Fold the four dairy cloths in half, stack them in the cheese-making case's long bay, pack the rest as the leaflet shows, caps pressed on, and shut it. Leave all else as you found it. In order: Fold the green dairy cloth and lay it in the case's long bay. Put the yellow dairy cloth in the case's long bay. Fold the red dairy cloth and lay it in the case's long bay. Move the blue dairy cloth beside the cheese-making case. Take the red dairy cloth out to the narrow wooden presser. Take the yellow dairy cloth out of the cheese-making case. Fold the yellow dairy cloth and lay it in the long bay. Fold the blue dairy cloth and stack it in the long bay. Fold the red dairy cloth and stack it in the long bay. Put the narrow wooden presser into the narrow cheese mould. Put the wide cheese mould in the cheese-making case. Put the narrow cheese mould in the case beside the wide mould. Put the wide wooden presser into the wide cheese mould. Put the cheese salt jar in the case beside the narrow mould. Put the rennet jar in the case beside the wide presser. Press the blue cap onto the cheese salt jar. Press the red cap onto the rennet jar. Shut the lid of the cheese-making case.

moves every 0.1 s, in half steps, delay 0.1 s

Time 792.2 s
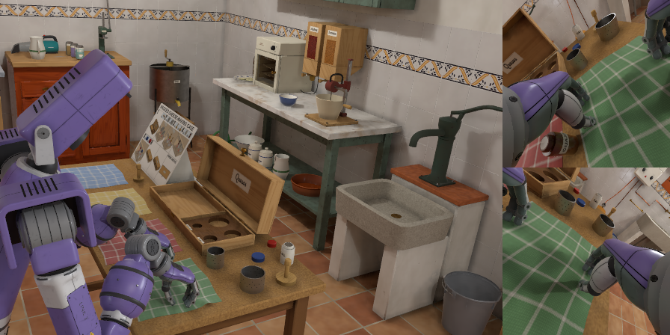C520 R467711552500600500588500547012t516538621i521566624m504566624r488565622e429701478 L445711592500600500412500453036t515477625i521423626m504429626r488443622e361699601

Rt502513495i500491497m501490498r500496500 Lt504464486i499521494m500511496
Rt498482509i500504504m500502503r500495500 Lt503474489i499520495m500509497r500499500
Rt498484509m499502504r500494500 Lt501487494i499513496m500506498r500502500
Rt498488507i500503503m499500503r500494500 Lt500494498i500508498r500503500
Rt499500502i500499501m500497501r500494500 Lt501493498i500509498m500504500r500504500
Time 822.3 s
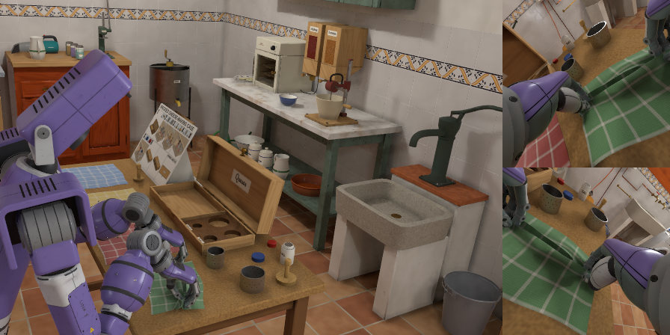C520 R468711554499600500595501530000t517549619i521563624m504562624r488560621e426702485 L455711597500600500404500471000t516443621i521431625m504434625r487436622e366696607

Rt501515492 Li499519494r500501500
hold
Ri500483494
Rr500499500
L500508500
R498502501m500493497 L500504500
R498496501 L500496500
R500486500500500500500t501516492 L500486500500500500500
R500476500 L498476501
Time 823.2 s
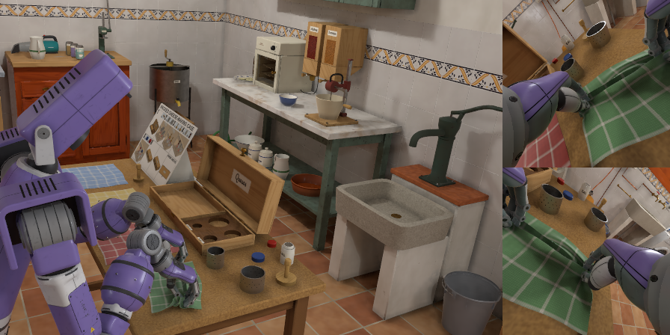C520 R468711554498600500595502530000t518549619i522562625m504558623r488558621e426702485 L455711597499600500404499471000t516443621i520430625m504434625r487437622e367696607

R502470501499498498500t501517491i498483494 L498470501501496498500
R506470505499496498500m501495498r500499500 L500468500500494500500
R509470503500494500500 L500470500500494500500
R509470503500492500500t501517491e528490510 L501470502500494500500
R510470505500492500500i499482493e539486505 L501470502500492500500
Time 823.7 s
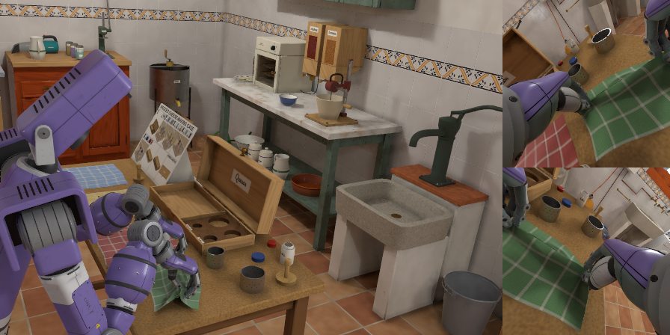C520 R469704554500600500595500532000t517549620i521562625m504558623r488557621e430701489 L455703597500600500405500468000t516443621i520430625m504434625r487437622e370695607

R510472505500494500500e544482501 L500472500500492500500
R512472507501492502500t501518491e539484505 L500472500501492502500
R512472507501490502500 L500472500501492502500
R514472506500490500500r500499500 L501474502500490500500
R517472508500490500500 L501474502500490500500
